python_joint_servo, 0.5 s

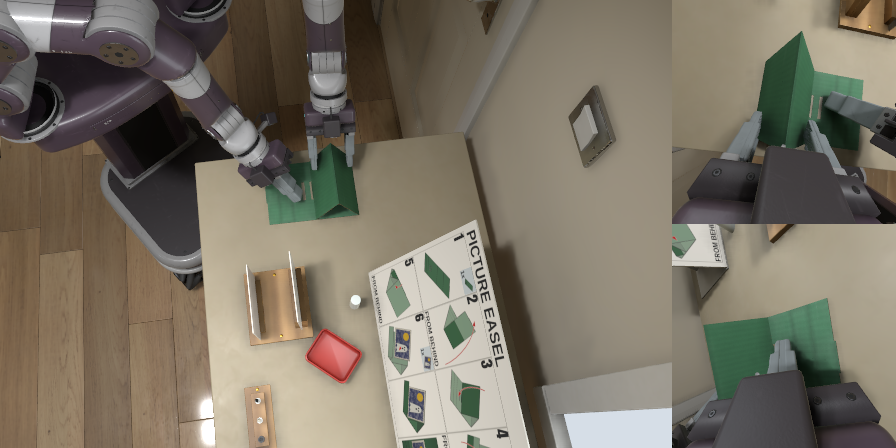R joints -47 29 52 85 41 -31 46, 432 105 19, 64 20 -74, -47 -67 -58, 0. L joints 17 31 28 118 -57 -31 6, 434 202 43, 44 -32 -84, -58 -81 0, 62. Torso joints 667. Base. Camera 800 -161 1140, -22 24 -95, 67 74 3
right.servo_j([-0.828, 0.505, 0.909, 1.485, 0.722, -0.539, 0.807])
right.gripper.move(0.000)
left.servo_j([0.291, 0.540, 0.483, 2.053, -1.002, -0.533, 0.107])
left.gripper.move(0.062)
torso.move(0.667)
base.move(0.000, 0.000, 0.000)

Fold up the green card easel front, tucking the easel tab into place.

right.servo_j([-0.826, 0.512, 0.909, 1.480, 0.722, -0.537, 0.807])
left.servo_j([0.295, 0.550, 0.477, 2.047, -1.015, -0.532, 0.118])
left.gripper.move(0.055)
